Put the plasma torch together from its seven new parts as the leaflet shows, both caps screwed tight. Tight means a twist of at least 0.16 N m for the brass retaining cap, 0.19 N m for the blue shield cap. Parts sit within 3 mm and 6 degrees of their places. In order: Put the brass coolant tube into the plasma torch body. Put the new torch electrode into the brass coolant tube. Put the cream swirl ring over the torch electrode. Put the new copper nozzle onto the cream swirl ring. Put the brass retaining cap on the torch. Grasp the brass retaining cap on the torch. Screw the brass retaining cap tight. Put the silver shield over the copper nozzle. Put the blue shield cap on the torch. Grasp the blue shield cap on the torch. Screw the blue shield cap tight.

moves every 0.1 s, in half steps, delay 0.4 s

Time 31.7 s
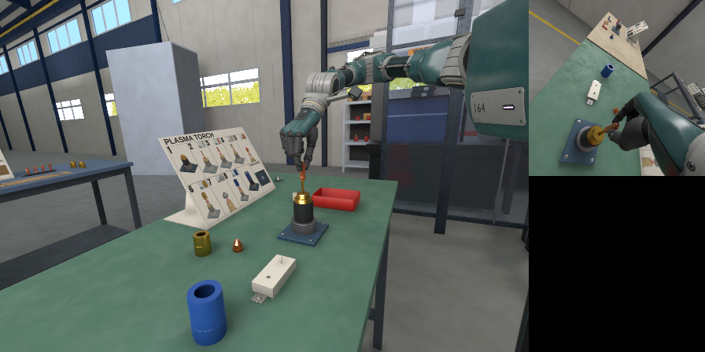C514 R522533405496600497429495430002t515535624i516559625m507544565r490541558l478541553e592468484

R502508496
R502508496
R501510498
R501510498
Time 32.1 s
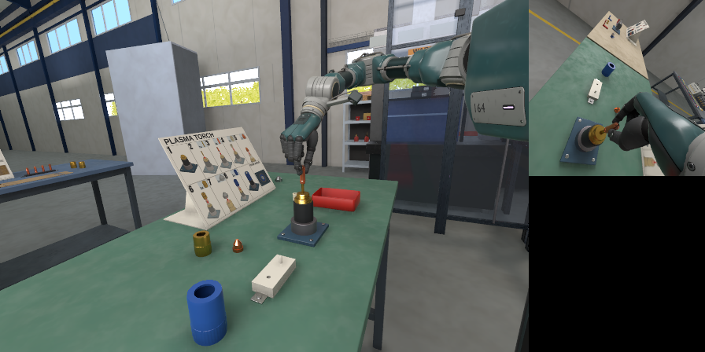C514 R522535405496600498429496430002t515535624i516559625m507544565r490541558l478541553e592469484

R502510496
R502510496
R502510496
R504510497
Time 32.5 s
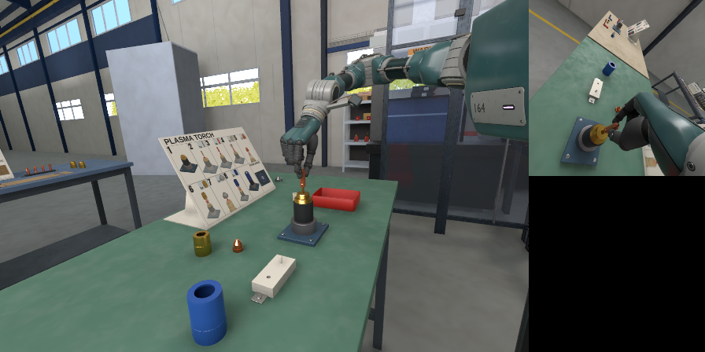C514 R522537405496600498429496430002t515535624i516559625m507544565r490541558l478541553e591470484

R504510497
R502510496
R501506498
R501502498
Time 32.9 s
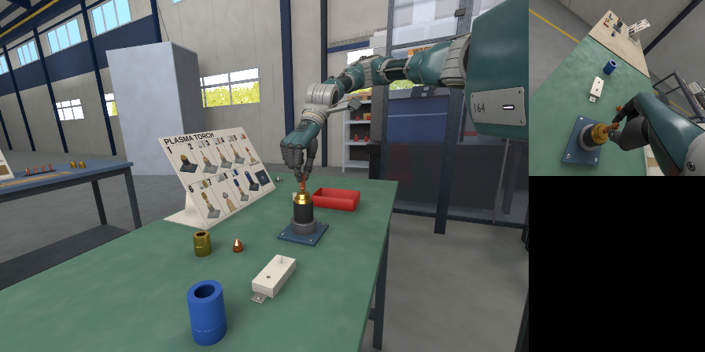C514 R522540405496600498429496430002t515535624i516559625m507544565r490541558l478541553e591471484

R502500496
hold
hold
hold
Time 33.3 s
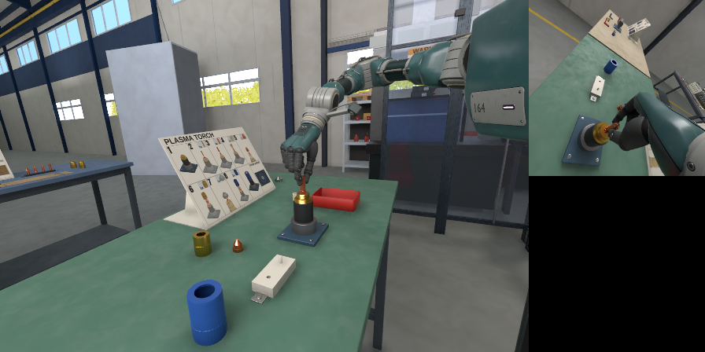C514 R522541405496600498429496430002t515535624i516559625m507544565r490541558l478541553e590471484

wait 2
Rt500504499i500496499
Rt500501500i500499500
Rt500499500i500501500
Rt500498500i500501500
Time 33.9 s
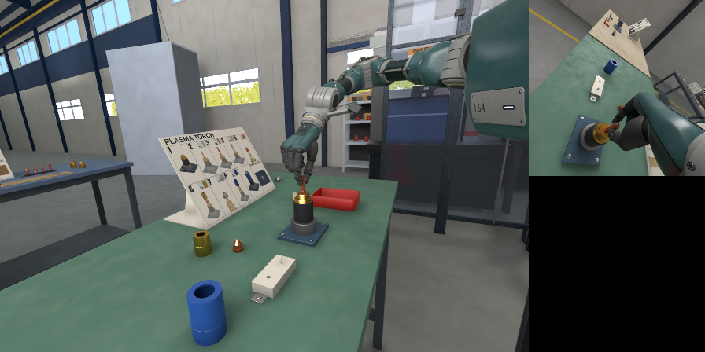C514 R522541405496600498429496430003t515534624i516559626m507544565r490541558l478541553e590471484

R501500498t500498500i500502500
Rt500497500i499503500
Rt500494500i499506500m500500502r500500502l500500502
Rm500499505r500498503l501498503
Ri500504500m500500504r501497504l500499502
Rm500501504r500498503l500500502
Rm499501503r500500502l500500502
Rr500500502
